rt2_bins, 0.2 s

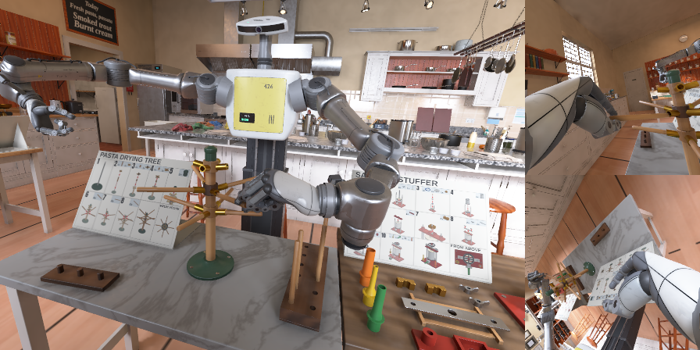R 485 -551 379, -23 97 -3, 32 4 -95, 13, tips 15 30 134, 17 71 136, 7 47 80, -11 43 71. L 696 121 276, -12 -81 -58, -43 57 -70, 1, tips 16 -38 134, 17 -62 136, 7 -49 69, -11 -47 61. Base. Camera 1145 251 471, -94 -20 -27, -23 97 6

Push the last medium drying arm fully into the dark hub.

0 128 128 128 128 128 128 223 128 128 128 128 128 128 128 128 128 128 128 128 128 127 128 127 130 128 255 128 128 128 128 128 128 128 128 128 128 128 128 128 128 128
